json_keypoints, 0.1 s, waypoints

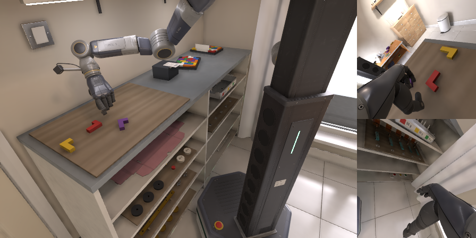R 220 -331 625, -1 0 -100, 100 1 -1, 96, tips 15 -12 123, 21 106 124, 4 106 125, -13 107 122, -28 104 102. L 124 633 925, 0 0 -100, 93 38 0, 17, tips 17 -25 106, 17 -70 107, 6 -43 74, -10 -40 66, -22 -39 60. Base. Camera -587 480 1327, 81 -17 -56, -23 -97 -4
{"right": {"points": [220.3, -330.7, 745.0, 161.6, -331.0, 625.3, 277.6, -330.2, 624.7], "thumb": [15.0, -12.1, 123.1], "index": [21.1, 105.7, 124.2], "middle": [4.0, 106.3, 125.3], "ring": [-12.5, 106.7, 121.6], "little": [-28.1, 104.4, 102.2]}, "left": {"points": [124.3, 632.5, 1045.5, 141.1, 639.6, 925.4, 106.8, 625.6, 925.5], "thumb": [16.6, -24.5, 106.3], "index": [17.2, -69.7, 107.3], "middle": [6.4, -43.4, 74.3], "ring": [-9.9, -40.0, 66.1], "little": [-21.6, -39.2, 59.5]}, "base": [0.0, 0.0, 0.000]}

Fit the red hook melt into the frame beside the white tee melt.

{"right": {"points": [219.6, -331.0, 744.7, 161.5, -331.1, 624.8, 277.5, -331.2, 624.7], "thumb": [14.9, -12.0, 123.1]}, "left": {"points": [103.3, 651.8, 1036.7, 118.4, 663.1, 916.8, 87.9, 641.5, 916.7], "index": [17.0, -70.0, 107.5], "middle": [6.3, -44.2, 74.4], "ring": [-9.9, -40.1, 66.8], "little": [-20.5, -38.8, 59.6]}, "base": [-0.3, 0.3, 0.000]}
